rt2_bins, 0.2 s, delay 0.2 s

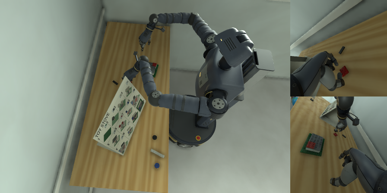R 525 -334 102, 0 0 -100, 50 86 0, 49, tips 15 3 124, 15 90 125, 6 44 74, -10 40 66, -21 39 60. L 606 -50 42, -1 0 -100, -85 -53 1, 13, tips 17 -27 106, 17 -67 107, 6 -43 74, -10 -40 66, -22 -39 59. Base. Camera 429 631 1186, 3 -43 -90, -99 -14 4

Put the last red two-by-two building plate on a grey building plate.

0 128 128 128 128 128 128 126 128 128 128 128 128 128 128 128 128 128 128 128 128 128 128 128 128 127 128 128 129 219 128 128 128 128 128 128 128 128 128 128 128 128 128 128 128 128 128 128
